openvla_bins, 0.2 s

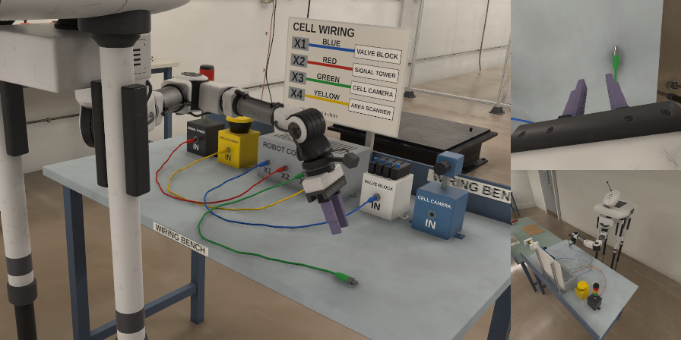R 179 118 1172, 33 94 10, -49 26 -83, 32. Base. Camera 584, 5 -94 -33

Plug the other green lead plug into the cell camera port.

131 147 107 127 149 136 73 128 128 128
